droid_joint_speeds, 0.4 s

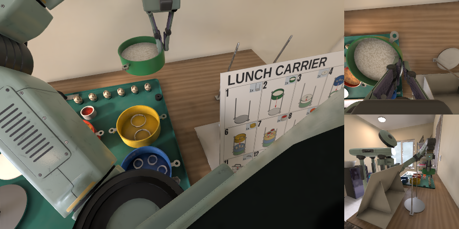R joints -23 118 65 97 58 109 116, 577 -241 203, 0 1 -100, -38 -93 0, 7. Torso joints 618. Base. Head -33 55. Camera 217 -40 437, 48 -31 -82, -54 -84 0

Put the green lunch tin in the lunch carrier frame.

[0.58, 0.07, 0.10, -0.26, 0.03, 0.04, 0.35, 1.00, 0.003, 0.000, 0.000, 0.000, 0.00, 0.00]
